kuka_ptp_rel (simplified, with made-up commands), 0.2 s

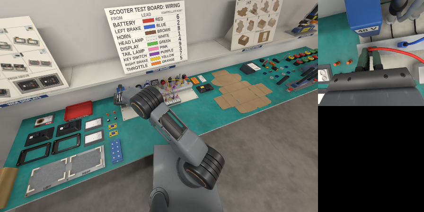R joints -48 57 77 -50 21 71, 528 450 888, 55 20 -81, 35 -94 0, 12. Torso joints 542. Base. Head 0 55. Camera 12 167 1559, 57 0 -82, 0 -100 0

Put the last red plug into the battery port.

PTP_REL {A1 0.16, A2 -0.08, A3 0.02, A4 1.10, A5 -0.27, A6 -1.05}
GRIP(21.8)
